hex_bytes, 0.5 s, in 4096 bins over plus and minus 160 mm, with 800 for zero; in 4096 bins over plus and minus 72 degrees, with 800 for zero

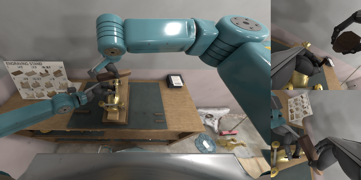R -96 288 322, 18 98 11, -61 2 79, 29, tips 16 24 125, 25 67 125, 7 68 125. L -119 388 294, 98 22 0, 5 -23 -97, 4, tips 15 -37 124, 24 -56 126, 6 -56 126. Base. Head 0 52. Camera 642, 0 79 61, 100 0 0

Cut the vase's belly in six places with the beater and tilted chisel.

7F27F78097DC80D7DCDB08008008008008008008008008007D67D67F48067B87F4FFF8008008008008008008048147F7800800800800800
